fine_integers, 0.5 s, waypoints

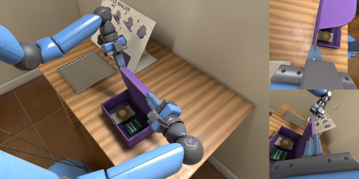R 503 -112 243, 28 94 -17, 65 -5 76, 2. L 555 115 181, -5 -57 -82, -100 8 0, 2. Base. Camera 203 -388 774, 41 49 -77, 76 -64 0
50308,-11158,24343,-10473,-19633,-18330,156,55509,11519,18149,17926,-19369,5551,154,0,0,0

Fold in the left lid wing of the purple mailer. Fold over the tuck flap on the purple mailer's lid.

49263,-11094,20731,-2588,-24405,-24557,26,55545,11504,18102,17905,-19232,5504,117,18,0,0
